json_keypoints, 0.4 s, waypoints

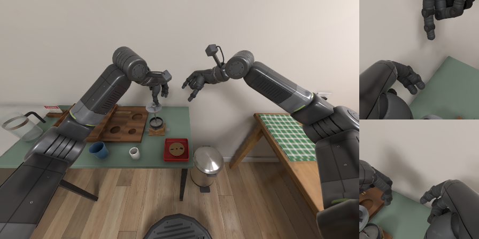R 585 -117 211, -6 61 -79, 100 10 0, 58, tips 15 -3 124, 15 97 125, 6 44 74, -10 40 66, -21 39 59. L 597 -1 177, 5 -3 -100, -87 49 -6, 45, tips 11 -18 124, 24 -79 125, 6 -79 125, -10 -40 66, -22 -39 60. Base. Camera 142 -14 499, 69 -11 -71, -15 -99 2
{"right": {"points": [591.8, -190.3, 306.0, 545.9, -120.8, 211.2, 623.4, -113.3, 211.1], "thumb": [14.6, -2.8, 124.2], "index": [14.9, 96.5, 125.4], "middle": [6.3, 43.7, 74.2], "ring": [-9.6, 40.2, 65.8], "little": [-21.1, 38.7, 59.4]}, "left": {"points": [590.9, 2.4, 296.8, 568.6, 15.1, 175.1, 625.2, -17.2, 178.9], "thumb": [10.8, -18.5, 123.9], "index": [24.0, -78.8, 125.4], "middle": [6.2, -78.9, 124.8], "ring": [-9.8, -40.1, 65.8], "little": [-21.7, -39.0, 59.7]}, "base": [0.0, 0.0, 0.000]}

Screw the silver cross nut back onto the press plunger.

{"right": {"points": [590.6, -189.9, 307.0, 544.6, -120.5, 212.2, 622.3, -112.9, 212.2], "thumb": [14.7, -3.3, 124.2], "index": [15.0, 96.6, 125.4], "middle": [6.3, 43.9, 73.7], "ring": [-9.7, 40.1, 65.9], "little": [-20.9, 38.8, 59.4]}, "left": {"points": [573.7, 40.4, 295.8, 548.8, 52.6, 173.9, 611.6, 22.3, 178.1], "thumb": [17.3, -13.5, 123.8], "index": [24.0, -79.0, 125.4], "ring": [-9.8, -40.1, 65.6], "little": [-21.5, -39.0, 59.7]}, "base": [0.1, -0.1, 0.000]}
